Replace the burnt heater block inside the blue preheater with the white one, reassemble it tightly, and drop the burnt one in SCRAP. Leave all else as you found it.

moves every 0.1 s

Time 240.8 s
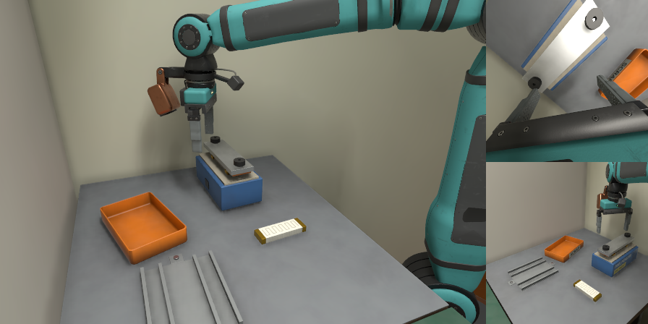C525 R477569428500600500487500401110

R501499499500500500460
R503497498500506500460
R505493495500515500460
R510490492500530500460
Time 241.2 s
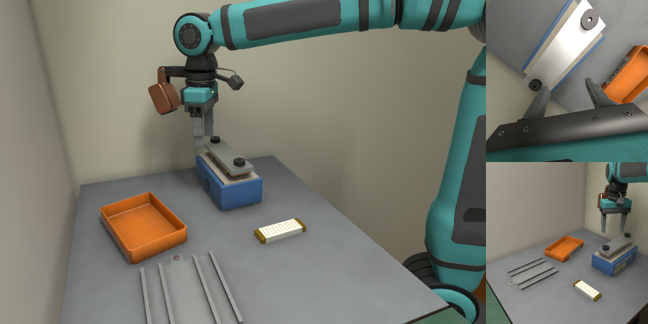C525 R478568428500600500479500402058

R514488488500545500476
R517489486500557500500
R518491485500565500500
R518493485500568500500
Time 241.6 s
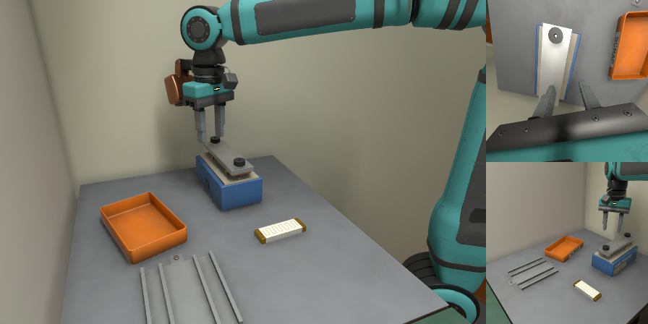C525 R482566424500600500434500425044

R517495485500570500500
R517495485500571500500
R516496486500571500500
R516496486500571500500
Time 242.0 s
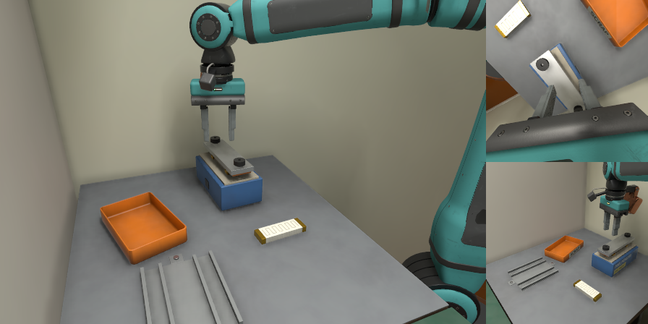C525 R488564419500600500400500501044

R516497486500571500500
R517498486500571500500
R517499485500571500500
R518499485500570500500
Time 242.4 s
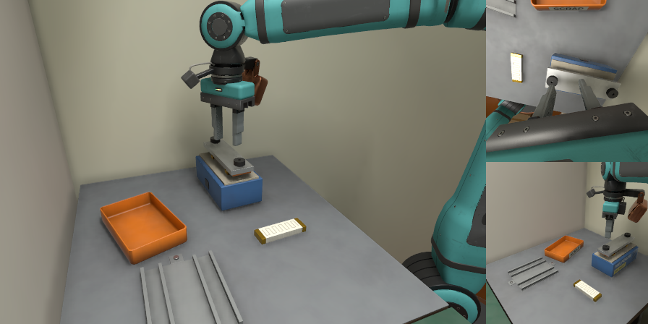C525 R493564415500600500429499571044

R519500484500568500500
R518503485499559500500
R516505487499547500500
R511506491499532500500
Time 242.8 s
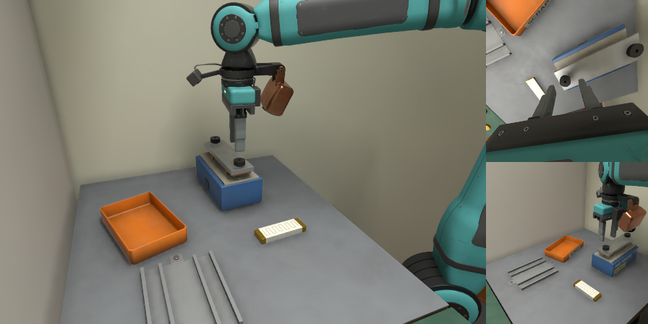C525 R498565410499600500484500599044

hold
R503501498500508500500
R502499499
hold
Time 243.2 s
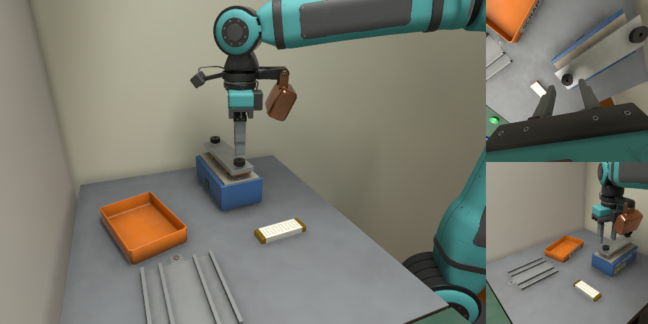C525 R499566409500600500495500600044

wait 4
R501498500
hold
hold
hold
R501510500500500500497
R501520501
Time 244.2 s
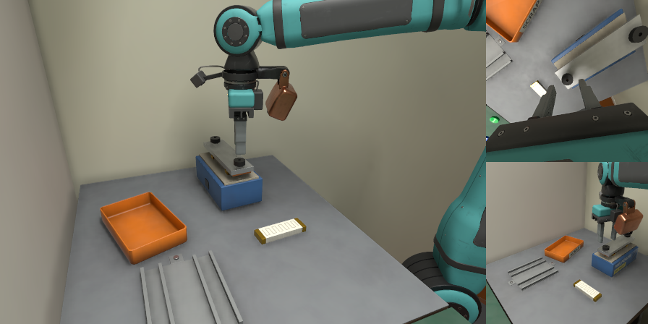C525 R499566409500600500495500600044

R501527501
R501525500
R501517500
hold
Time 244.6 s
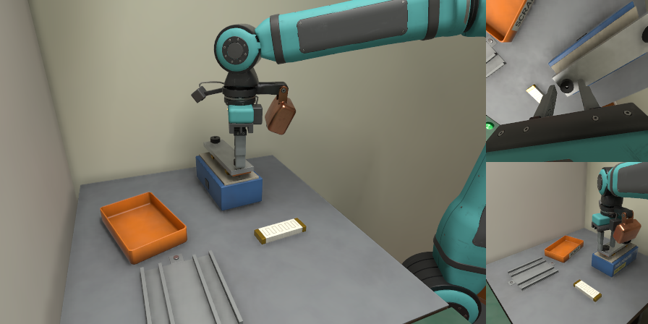C525 R499574409500600500495500600041

hold
hold
hold
R501499500500500500475
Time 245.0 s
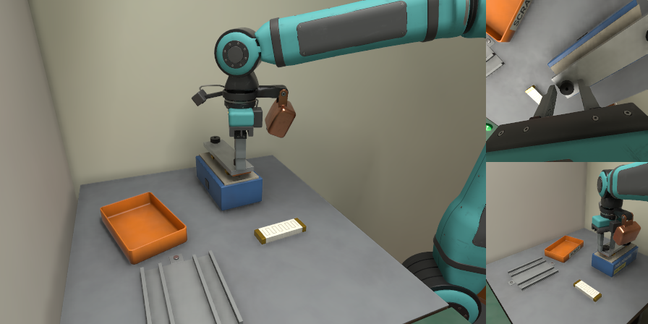C525 R499575409500600500495500600041

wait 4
R501496500
R501493499
R503491495
R505488491
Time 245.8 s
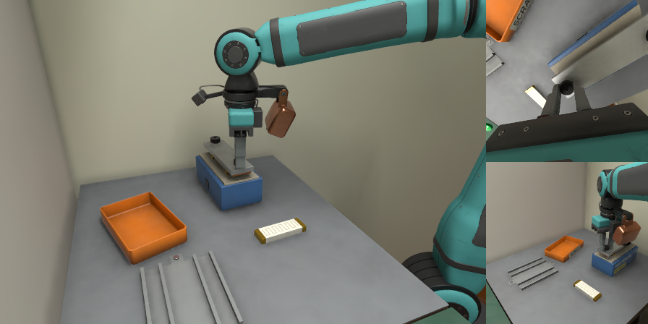C525 R499575409500600500495500600024

R507488486
R509488484
R507489487
hold
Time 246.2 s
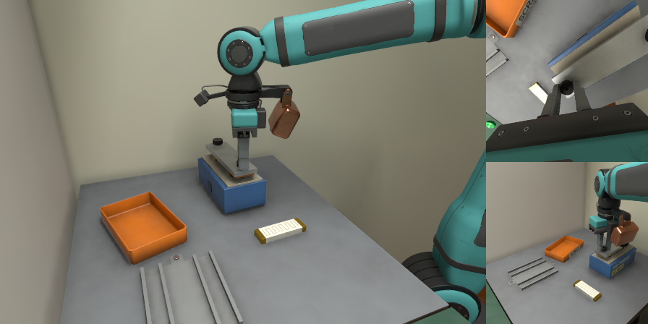C525 R501574406500600500494500600024

R502484497
hold
hold
hold
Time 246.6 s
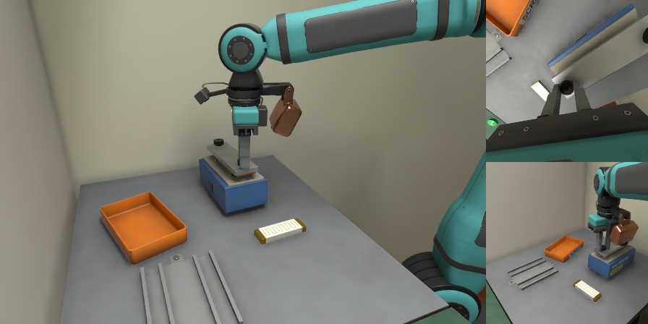C525 R501573405500600499494501600025

R501490499
hold
R501493499
R501496500
R501498500
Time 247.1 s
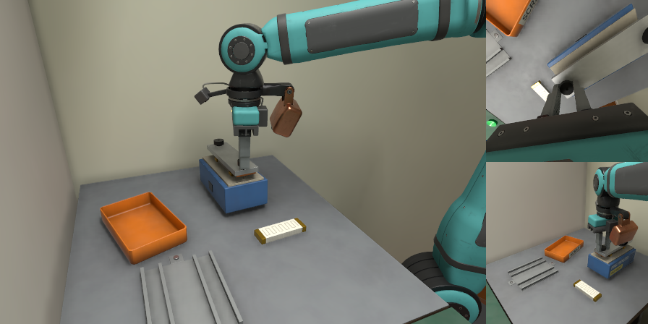C525 R501573405500600500494500600025

R501500501
R501499501
hold
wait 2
R501492501500500500500
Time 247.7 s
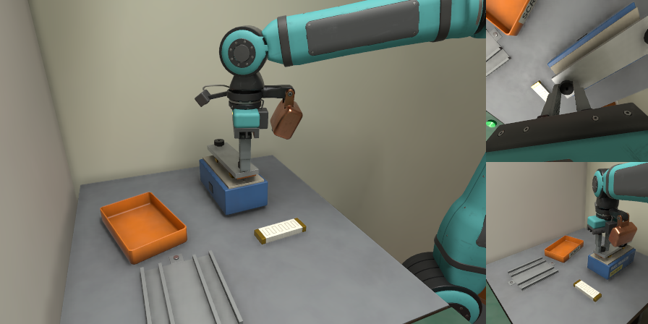C525 R501574404500600500494500600024

hold
hold
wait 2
R501492500500500500500
hold
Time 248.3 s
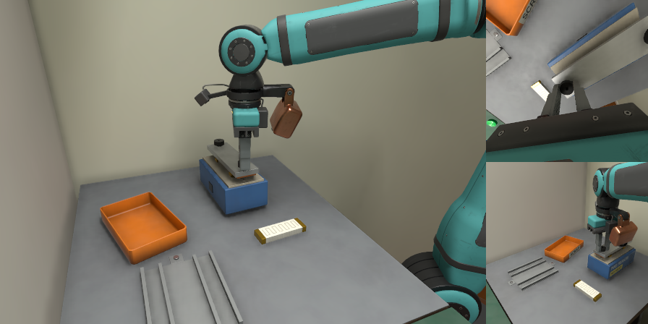C525 R501574404500600500494500600024

hold
hold
R501492500
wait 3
R501499499500500500517
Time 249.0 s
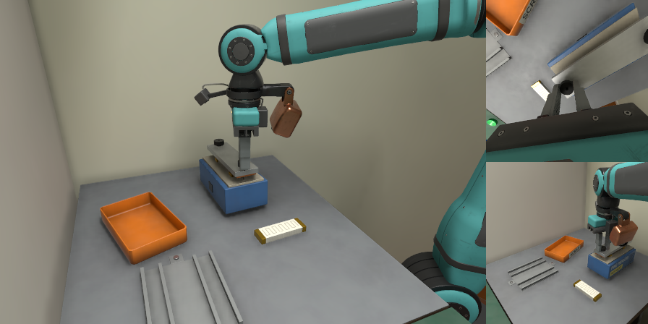C525 R501574404500600499494501600024

hold
hold
hold
hold
